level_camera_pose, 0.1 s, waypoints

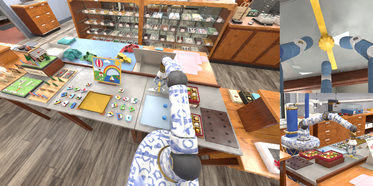R 197 664 629, 0 100 0, -55 0 83, 47, tips 0 -32 146, 27 16 146, -27 16 147. Base. Camera 714, 0 80 61, 100 0 0
R549666407500600500445500583047t500500500i500500500m500500500 B500500500

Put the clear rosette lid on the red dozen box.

R549667407500600500446500584047m500500499
